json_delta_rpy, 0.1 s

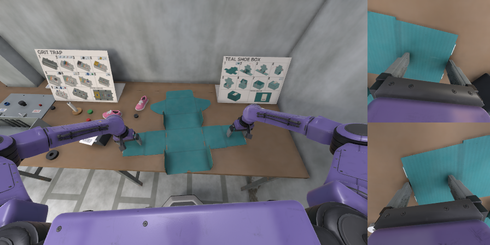R 505 -344 815, 0 5 -100, -6 100 5, 94. L 472 284 815, 1 -5 -100, -5 100 -5, 94. Base. Head -3 56. Camera 120 -3 1537, 56 -3 -83, -5 -100 0

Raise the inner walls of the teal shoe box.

{"right": {"position": {"x": -0.2, "y": 0.6, "z": 0.8}}, "left": {"grip": 0.99}}
